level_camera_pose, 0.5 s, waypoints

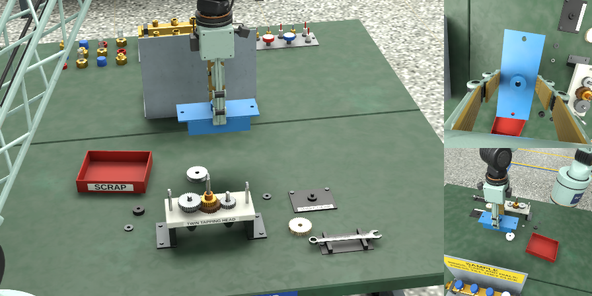R -40 942 1560, 0 100 -2, 12 -2 -99, 83. Base. Camera 1137, -2 57 82, 100 3 0
R490735640500600498512498401083 B500500500

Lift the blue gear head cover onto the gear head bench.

R492761657500600500512500401073
